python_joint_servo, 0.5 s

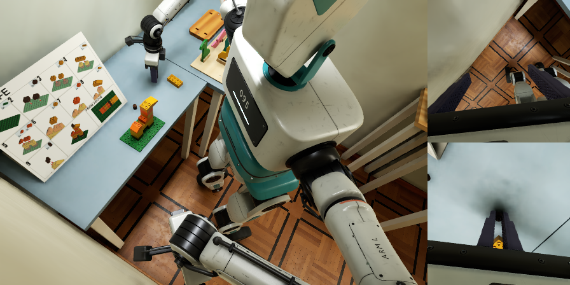R joints 66 99 -101 118 -105 57 -137, 259 -474 20, 0 0 -100, -35 -94 0, 14. L joints -31 131 31 126 116 -66 53, 355 261 235, 0 0 -100, 0 -100 0, 128. Torso joints 392. Base. Camera 412 307 927, -29 -40 -87, -93 33 16
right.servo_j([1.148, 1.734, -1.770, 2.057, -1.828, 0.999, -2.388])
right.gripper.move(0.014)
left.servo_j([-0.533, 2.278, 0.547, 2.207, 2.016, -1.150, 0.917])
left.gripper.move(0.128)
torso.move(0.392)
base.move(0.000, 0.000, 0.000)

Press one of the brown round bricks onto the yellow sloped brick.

right.servo_j([1.237, 1.725, -1.564, 2.256, -1.741, 1.286, -2.074])
right.gripper.move(0.000)
